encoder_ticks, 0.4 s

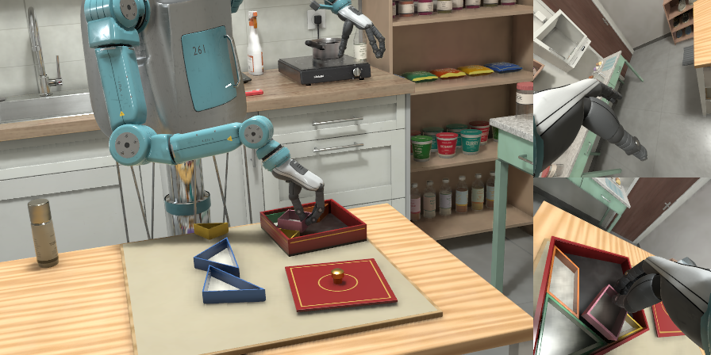R joints 10 14 -19 97 8 -66 14, 458 -182 61, -2 0 -100, 99 14 -2, 0, tips 16 39 123, 24 53 124, 7 51 125. L joints 61 110 -68 129 76 -46 30, 335 447 323, 0 0 -100, -100 0 0, 96, tips 15 12 123, 21 -106 124, 4 -106 125. Torso joints 541. Base. Camera 1122 -1495 641, -48 82 -31, 87 48 -6
2157,2203,1830,3155,2139,1298,2203,0,16,39,123,24,53,124,7,51,125,2742,3294,1279,3516,2915,1529,2384,96,15,12,123,21,-106,124,4,-106,125,541,0,0,2048

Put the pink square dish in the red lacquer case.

2140,2204,1829,3134,2134,1336,2202,0,17,54,118,23,48,122,6,43,121,2742,3294,1278,3516,2915,1529,2384,96,15,12,123,21,-106,124,4,-106,125,541,0,0,2048
